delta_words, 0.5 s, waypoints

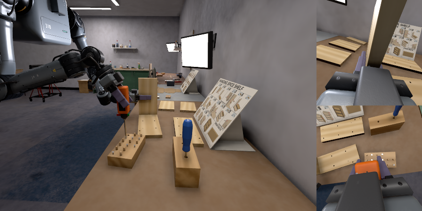R -124 164 601, 58 81 -3, -5 0 -100, 46. L -54 229 977, 100 2 10, 10 0 -100, 22. Base. Camera 1227, 1 28 96, 100 -2 0

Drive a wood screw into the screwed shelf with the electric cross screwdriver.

R left 1 down 4 near 1 tipaway 0 close 10 L down 1 tipaway 0 close 22 B500500500
